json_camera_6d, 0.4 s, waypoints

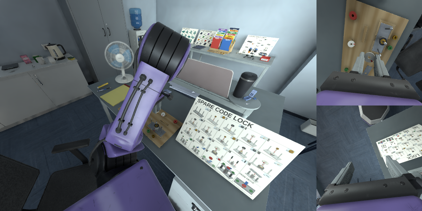R 433 117 117, 0 74 67, -56 -55 62, 94. L -10 26 704, 0 74 67, -63 52 -58, 30. Base. Head 56 42. Camera 627, 0 -74 -67
{"right": {"position": [0.433, 0.117, 0.117], "rotation": [-0.830, 0.373, -0.415, -0.558, -0.554, 0.618], "gripper": 0.094}, "left": {"position": [-0.010, 0.026, 0.704], "rotation": [0.777, 0.419, -0.469, -0.629, 0.521, -0.577], "gripper": 0.030}, "base": [0.000, 0.000, 0.000], "head": [0.978, 0.731]}

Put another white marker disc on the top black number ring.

{"right": {"position": [0.433, 0.117, 0.117], "rotation": [-0.830, 0.373, -0.415, -0.558, -0.554, 0.618], "gripper": 0.094}, "left": {"position": [-0.012, 0.059, 0.664], "rotation": [0.998, 0.037, -0.046, -0.059, 0.669, -0.741], "gripper": 0.027}, "base": [0.000, 0.000, 0.000], "head": [0.978, 0.731]}
